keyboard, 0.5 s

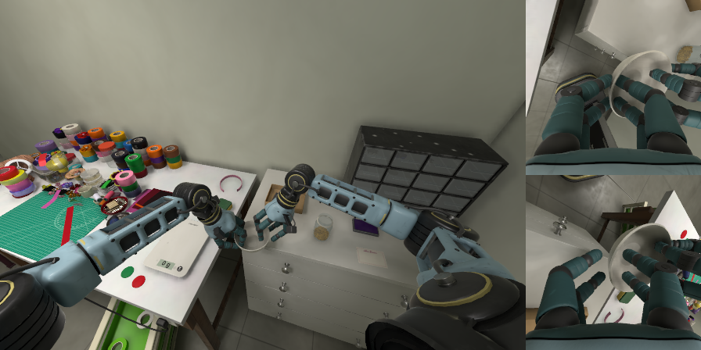R 10 535 380, -39 91 -11, -88 -41 -22, 26, tips 19 -22 131, 19 20 131, -19 21 131, -19 -20 131. L -78 536 358, 40 91 10, 89 -41 21, 0, tips 18 8 130, 19 -7 130, -19 -7 130, -19 8 131. Camera 643, 0 62 78, 100 0 0

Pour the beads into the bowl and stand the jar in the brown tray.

R> d24 r36 w5 k1 e1 z76 thumb 0 -22 1 index 0 23 1 middle 0 23 1 ring 0 -24 1
